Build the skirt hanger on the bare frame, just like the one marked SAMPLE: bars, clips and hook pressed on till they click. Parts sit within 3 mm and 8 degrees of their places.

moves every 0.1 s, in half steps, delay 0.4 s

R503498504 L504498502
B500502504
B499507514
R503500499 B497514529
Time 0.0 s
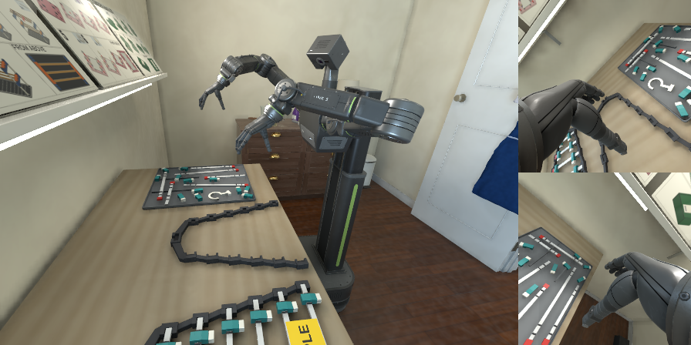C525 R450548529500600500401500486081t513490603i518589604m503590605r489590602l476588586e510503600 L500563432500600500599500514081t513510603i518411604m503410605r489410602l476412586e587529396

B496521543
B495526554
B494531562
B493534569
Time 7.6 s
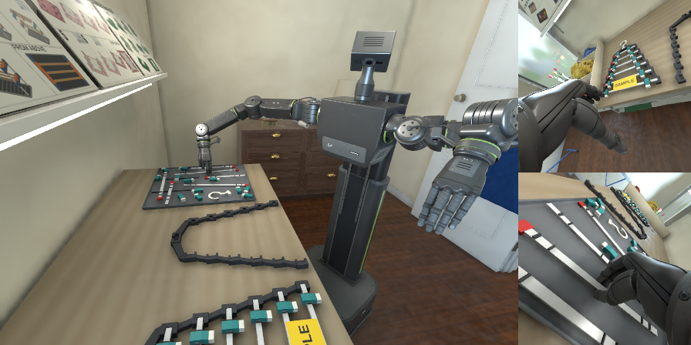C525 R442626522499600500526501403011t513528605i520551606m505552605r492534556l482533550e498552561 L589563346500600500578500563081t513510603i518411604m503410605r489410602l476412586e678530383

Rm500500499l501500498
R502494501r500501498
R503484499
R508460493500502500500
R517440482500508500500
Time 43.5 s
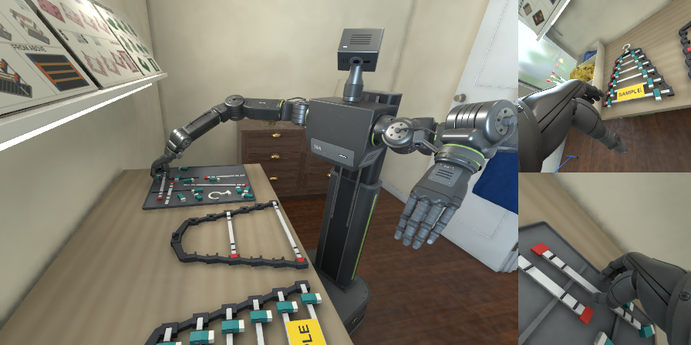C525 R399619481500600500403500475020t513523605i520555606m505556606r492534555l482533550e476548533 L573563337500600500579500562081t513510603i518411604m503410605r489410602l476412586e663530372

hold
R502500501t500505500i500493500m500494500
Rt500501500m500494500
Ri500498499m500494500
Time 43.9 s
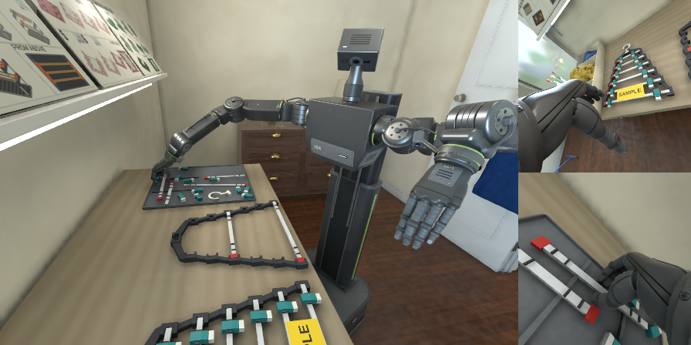C525 R399623482500600500403500475019t513523605i520555606m505555606r492534555l482533550e476550531 L573563337500600500579500562081t513510603i518411604m503410605r489410602l476412586e663530372

Rt500504499i499496499m500499499
Ri499497498r500500499l500500499
Rr500500498
R501492503
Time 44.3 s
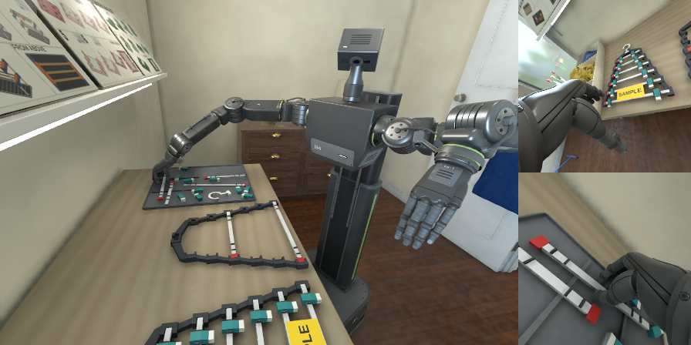C525 R399624482500600500403500475009t513527605i520548607m505549606r492534555l482533550e476550531 L573563337500600500579500562081t513510603i518411604m503410605r489410602l476412586e663530372

R502482501
R509462496
R521446486
R544448469500502500500e507468517
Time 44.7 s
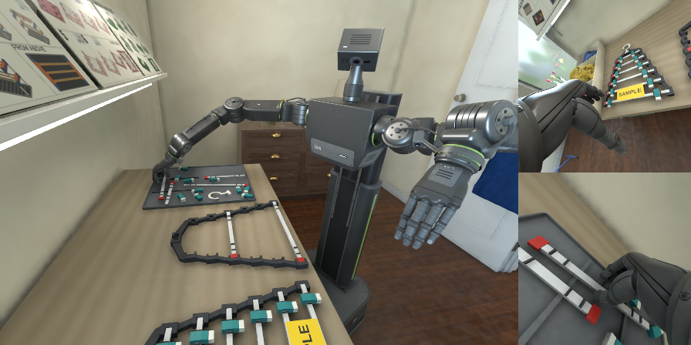C525 R399624482500600500403500475009t513526605i520548606m505549606r492534554l482533549e476550531 L573563337500600500579500562081t513510603i518411604m503410605r489410602l476412586e663530372

R568460452e503468511
R595478432t501505499i500498500m500498499l500500499
R612490417500502500500
R624496407
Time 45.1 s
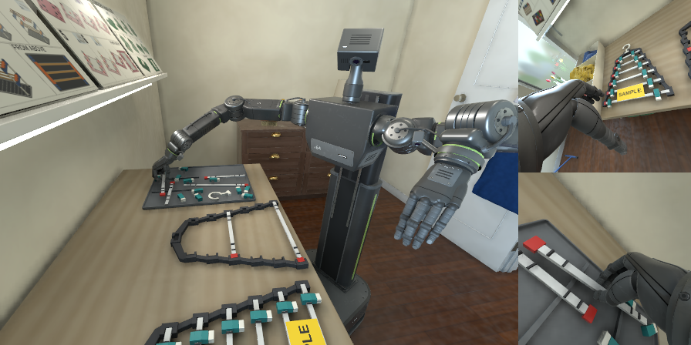C525 R401619481500600500403500475009t512526605i520547605m505549606r492534553l482533549e477548533 L573563337500600500579500562081t513510603i518411604m503410605r489410602l476412586e663530372

R627498404498502499500e491488461
R629500405499502497500
R629500405499502497500
R630500404501502498500
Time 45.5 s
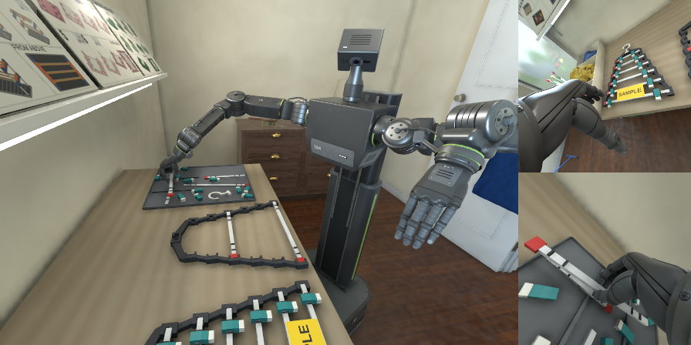C525 R415614470500600500403500476009t512527605i520548606m505549606r492534553l482533548e477543535 L573563337500600500579500562081t513510603i518411604m503410605r489410602l476412586e663531372

R630500404501502498500e490494407
R630500404499502497500e494494400
R629498405499502497500e504478382
R629498405e516462368
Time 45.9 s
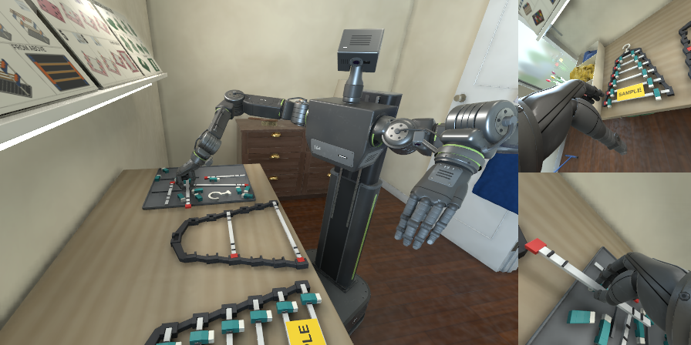C525 R437614453500600500402500478009t513527605i520548606m505549605r492534553l482533548e476542528 L573563337500600500579500562081t513510603i518411604m503410605r489410602l476412586e663531372

R628498407500502500500e535442349
R627498409500504500500e553438345
R624500412e569442349
R613504419e568468371
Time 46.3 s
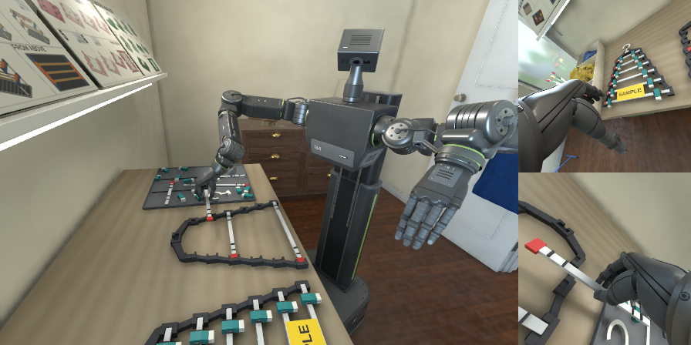C525 R460614435501600500402501480009t513527605i520548606m505549605r492534553l482533548e474540510 L573563337500600500579500562081t513510603i518411604m503410605r489410602l476412586e663531372

R596510431e559496398
R569522451498502499500
R545534470
R524532485
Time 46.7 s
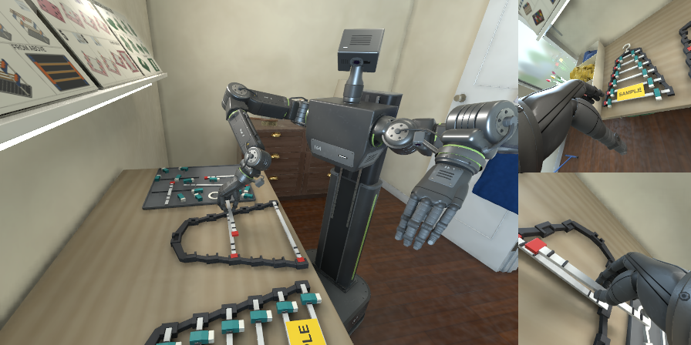C525 R483614418500600500402500481009t513527605i520548606m505549605r492534553l482533548e482530483 L573563337500600500578500562081t513510603i518411604m503410605r489410602l476412586e663531372

R509520496
R504508502
R501502503
hold
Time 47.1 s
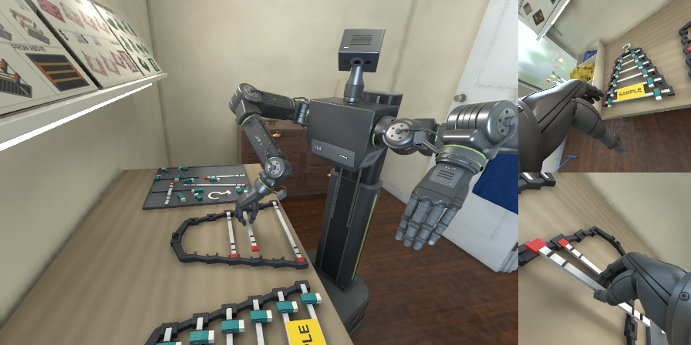C525 R497617408500600500402500482009t513527605i520548606m505549605r492534553l482533548e491531468 L574563337500600500579500562081t513510603i518411604m503410605r489410602l476412586e663531372

L501498503
hold
hold
hold
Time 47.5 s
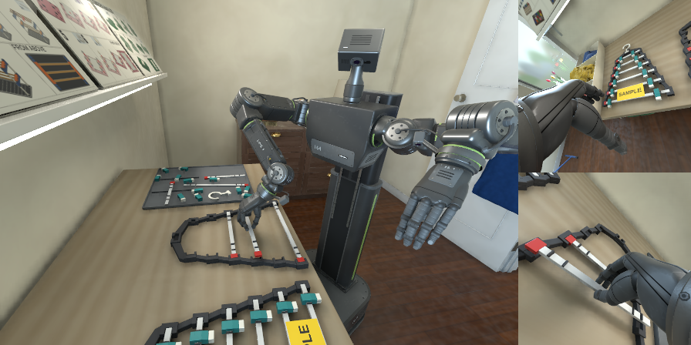C525 R498620407501600500402501483009t513527605i520548606m505549605r492534553l482533548e491534467 L573563337500600500579500562081t513510603i518411604m503410605r489410602l476412586e663531372

hold
R498498504
hold
hold
R500498504
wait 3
R500500504501502498500
R502502505503504499500
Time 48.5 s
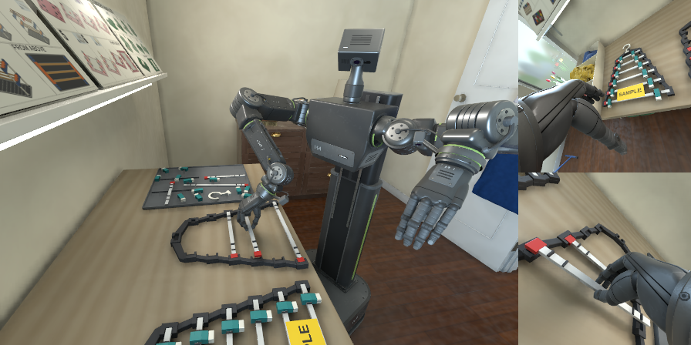C525 R498620407501600499402501482009t513527605i520548606m505549605r492534553l482533548e491534467 L573563337500600500579500562081t513510603i518411604m503410605r489410602l476412586e663531372

R501502507504506497500
R502502505
R502502505
R500504504
R501506503502502501500
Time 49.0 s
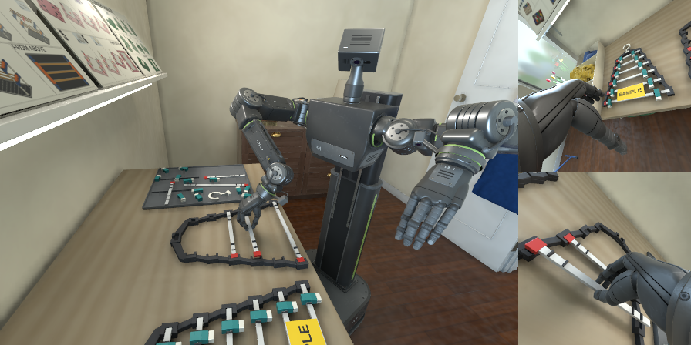C525 R498621407501600500401501484009t513527605i520548606m505549605r492534553l482533548e491534467 L573563337500600500579500562081t513510603i518411604m503410605r489410602l476412586e663531372

R501506503
R503506499500500500500
R502504496
R501504498496500498500
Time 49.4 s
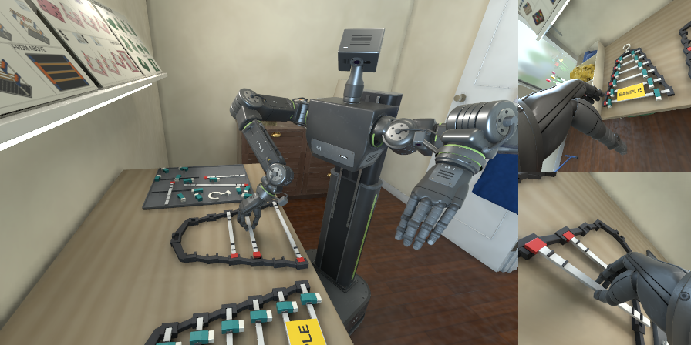C525 R498621408502600501401502485009t513527605i520548606m505549605r492534553l482533548e491535467 L573563337500600500579500562081t513510603i518411604m503410605r489410602l476412586e663531372

R501504503
R500504504494500499500
R500504504t501504499m500499500
R500502504496500500500t500501500i500499500
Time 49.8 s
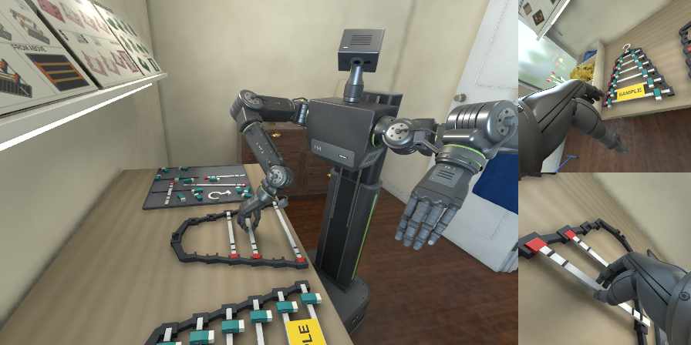C525 R498623407502600502401502486009t513527605i520548606m505549605r492534553l482533548e492536466 L573563337500600500579500562081t513510603i518411604m503410605r489410602l476412586e663531372

Rt500499500i500501500m500501500
R501500503t500498500i500501500m500501500
Rt500498500i500502500m500502500
Rt500497500i500503500m500503500
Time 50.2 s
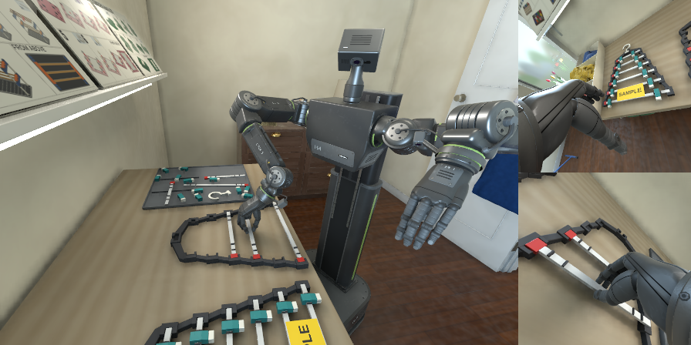C525 R498624407503600499401502486009t513527605i520548606m505549606r492534553l482533548e491536467 L573563337500600500579500562081t513510603i518411604m503410605r489410602l476412586e663531372

Rt500495500i500507500m500505500
Rt500498499i499506499r500500501l500500501
Rt500500499
Ri500501499r500500502
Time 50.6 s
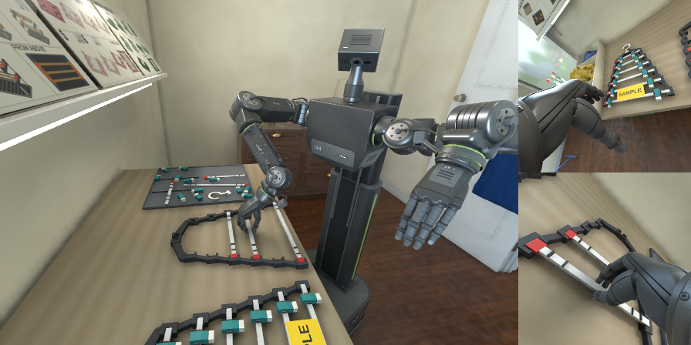C525 R498624407503600498401502486013t513525605i521550606m505551606r492534553l482533548e491537467 L573563337500600500579500562081t513510603i518411604m503410605r489410602l476412586e663531372

Rt500501500m500500499l500500501
hold
hold
R501494503
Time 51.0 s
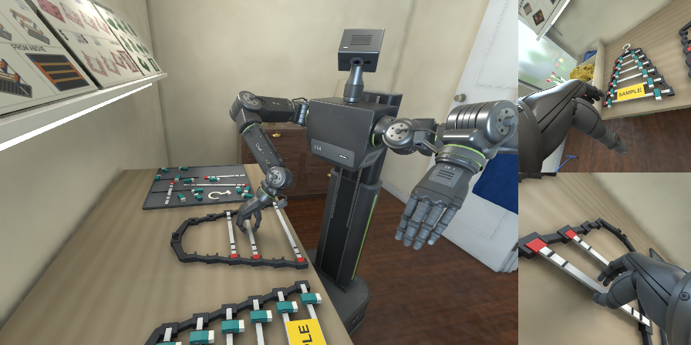C525 R498624407503600498401502486020t513523604i520556605m505555606r492534554l482533549e491537467 L573563337500600500579500562081t513510603i518411604m503410605r489410602l476412586e663531372

R501488503
R498486504502500501500
R496486503501500503500
R486490504501500503500
R478494507501500503500e498494504
R476498507503500504500e498496504
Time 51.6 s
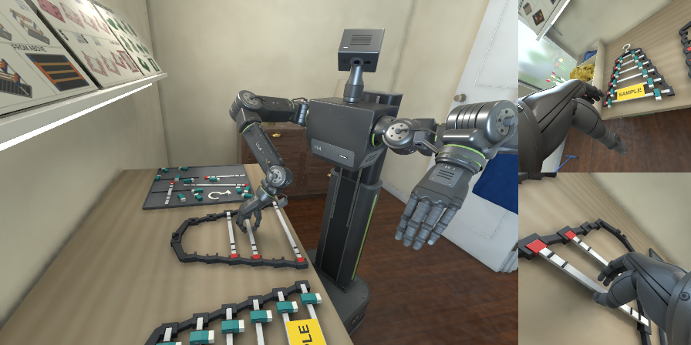C525 R498623407503600498401502486020t513523605i520555605m505555605r492534555l482533550e491536467 L573563337500600500579500562081t513510603i518411604m503410605r489410602l476412586e663531372

R481502506e500498500
R489508503
R496516503
R499522502
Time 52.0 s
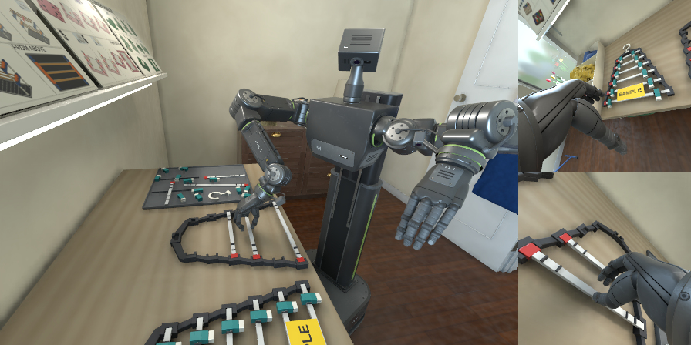C525 R495621408501600499401501486020t513523605i520555605m505555605r492534555l482533550e490535468 L573563337500600500579500562081t513510603i518411604m503410605r489410602l476412586e663531372

R500526504
R498528504
hold
R496526503
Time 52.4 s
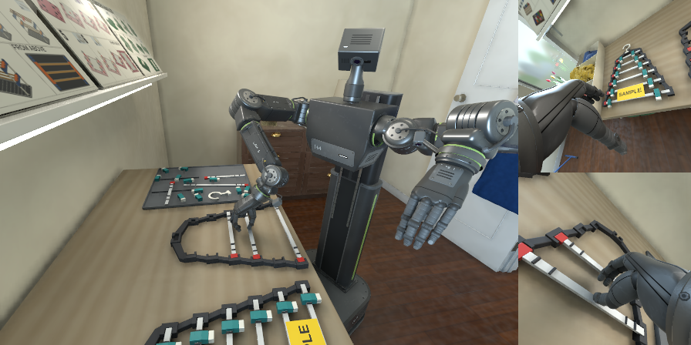C525 R493622408500600500401500486019t512523604i520555605m505555605r492534555l482533550e490535468 L574563337500600500579500562081t513510603i518411604m503410605r489410602l476412586e663530372

hold
Rt501497502
hold
R496518503t502497502
R496508503
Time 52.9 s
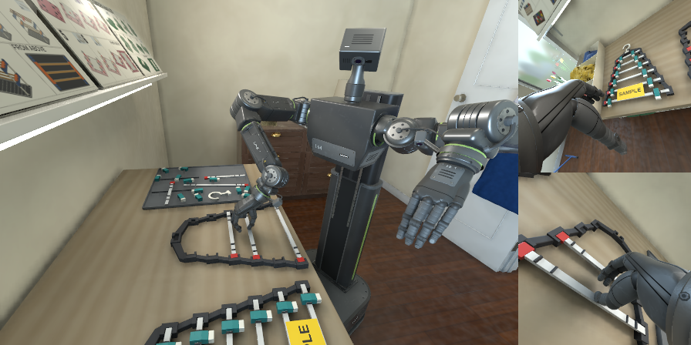C525 R494623408501600499401501486018t512525603i520555605m505555605r492534555l482533550e490536468 L574563337500600500579500562081t513510603i518411604m503410605r489410602l476412586e663531372

R496498503t502496502
R498490504
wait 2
R503494504t499501499
Rt499502499
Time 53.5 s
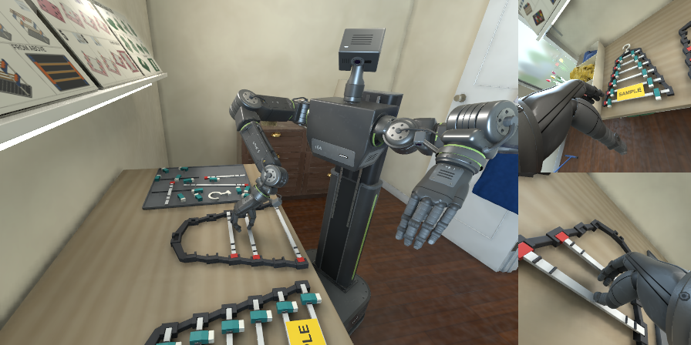C525 R493623408501600500401501486019t512524605i520555605m505555605r492534555l482533550e490536468 L574563337500600500579500562081t513510603i518411604m503410605r489410602l476412586e663531372

Rt499502499
hold
R501494503
R500488504t500499500i500501500m500501500
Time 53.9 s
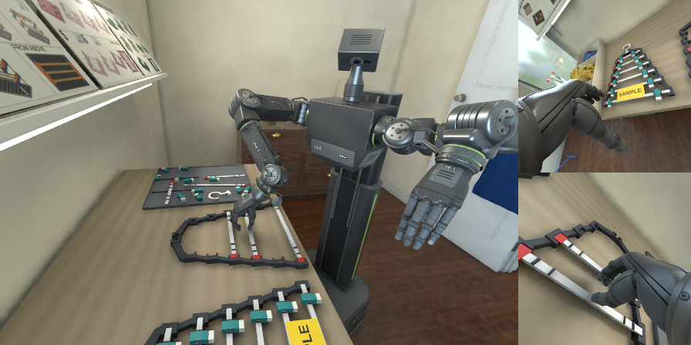C525 R493622408500600500401500486021t514521605i520555605m505555605r492534555l482533550e490535468 L573563337500600500579500562081t513510603i518411604m503410605r489410602l476412586e663530372

R498474512500496500500e496480512
R492466523500490500500e491466525
R482468543500478500500
R471478564500466500500
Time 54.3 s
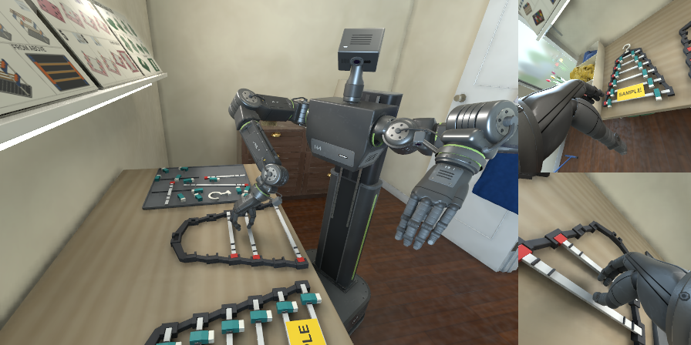C525 R493621408500600500401500486019t513523604i520555605m505555605r492534555l482533550e490535468 L573563337500600500579500562081t513510603i518411604m503410605r489410602l476412586e663530372

R459488589500454500500
R454494609500444500500e441496650
R451498623501436498500e439524692
R448500629501432498500e454548720
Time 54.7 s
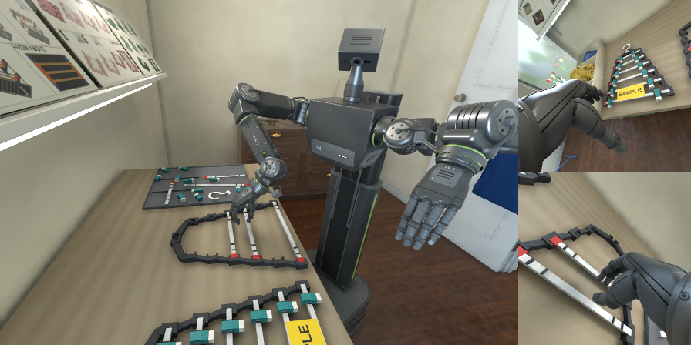C525 R492616411500600500402500480021t513522605i520556605m505556605r492534555l482533550e488530473 L574563337500600500579500562081t513510603i518411604m503410605r489410602l476412586e663531372

R447500630498432499500e483564733
R447500630498432499500e515568732
R451500619499438502500e538564697
R454500605499446502500e550548658
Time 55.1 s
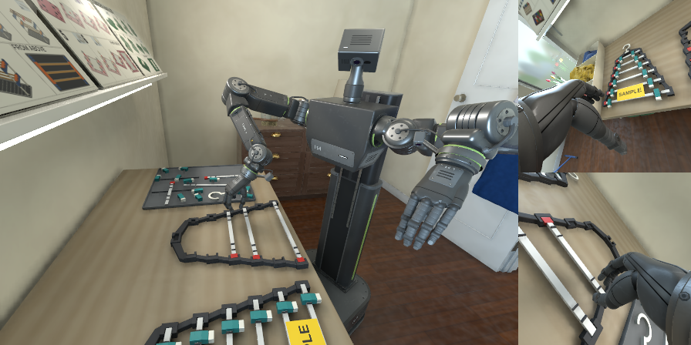C525 R484615429500600500414500450021t513522605i520556605m505556605r492534555l482533550e478528498 L573563337500600500579500562081t513510603i518411604m503410605r489410602l476412586e663531372

R459500589499454502500e552540620
R464498581500458500500e550534594
R468498574500460500500e546530576
R469498572499462502500e542526561
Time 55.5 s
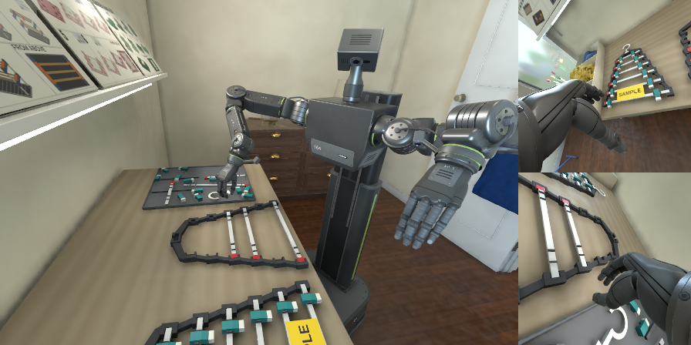C525 R475615451501600500441501419021t513522605i520556605m505556605r492534555l482533550e478539538 L573563337500600500579500562081t513510603i518411604m503410605r489410602l476412586e663531372

R469500572499462502500
R469502572502460501500
R467504575502458501500
R468510578502458501500
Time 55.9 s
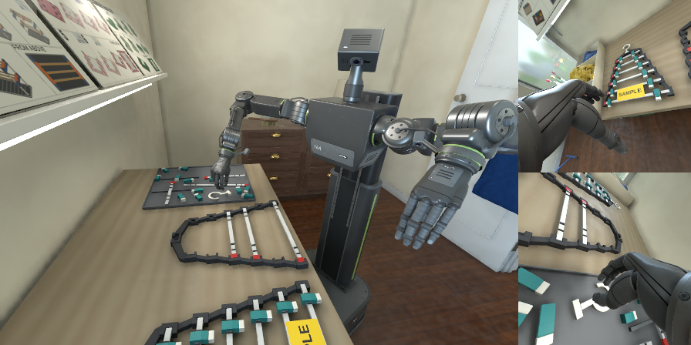C525 R468615466501600500465500406021t513522605i520556605m505556605r492534555l482533550e488546557 L573563337500600500579500562081t513510603i518411604m503410605r489410602l476412586e663531372

R473518565500464500500
R482526547500474500500
R491524525500484500500
R498516512
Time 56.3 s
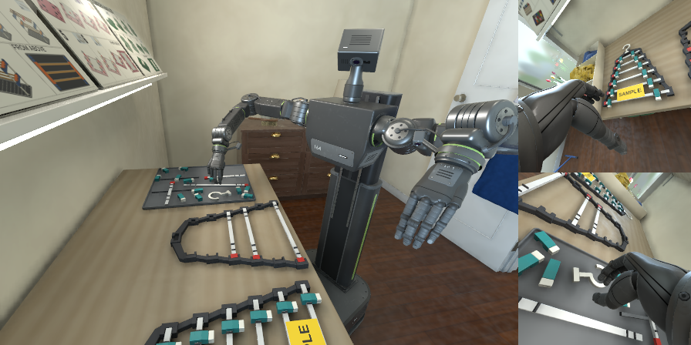C525 R462615479500600500488500401021t513522605i520556605m505556605r492534555l482533550e494549565 L573563337500600500579500562081t513510603i518411604m503410605r489410602l476412586e663532372

R500508504
hold
hold
hold
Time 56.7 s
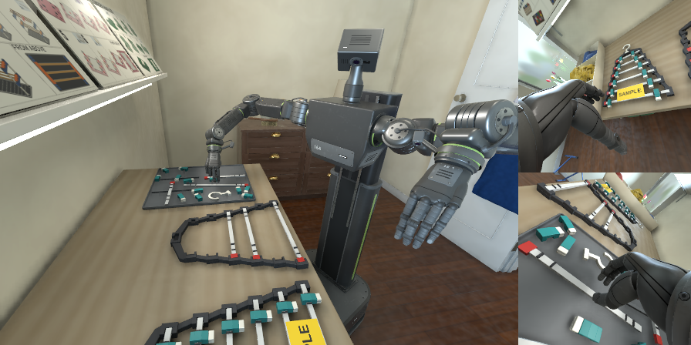C525 R458619488500600500506500400021t513522605i520556605m505556605r492534555l482533550e495550567 L573563337500600500579500562081t513510603i518411604m503410605r489410602l476412586e663532372

hold
hold
R503498499
R504500497
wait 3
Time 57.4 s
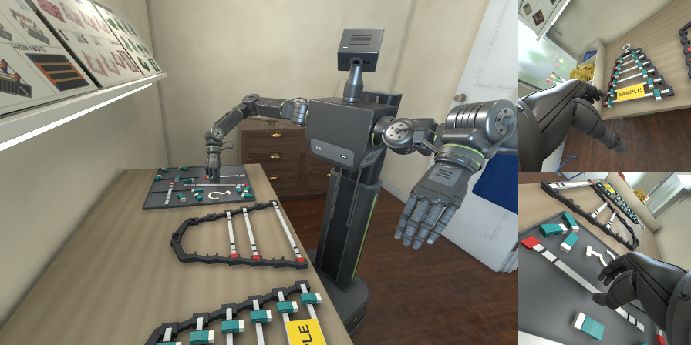C525 R458620488500600500507500400021t513522605i520556605m505556605r492534555l482533550e495550567 L573563337500600500579500562081t513510603i518411604m503410605r489410602l476412586e663532372

R502502501
R501508503
R501518503499500502500
R501528503
R502524501
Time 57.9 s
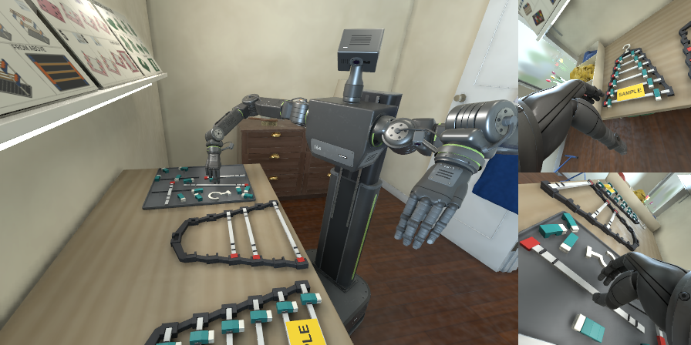C525 R458621488500600500507500400021t513522605i520556605m505556605r492534555l482533550e495550566 L573563337500600500579500562081t513510603i518411604m503410605r489410602l476412586e663532372

R502514501t500503500i500498500m500498500
R502506501t500505500i500495500m500496500
Rt500505500m500496500
Rt500505500i500495500m500496500
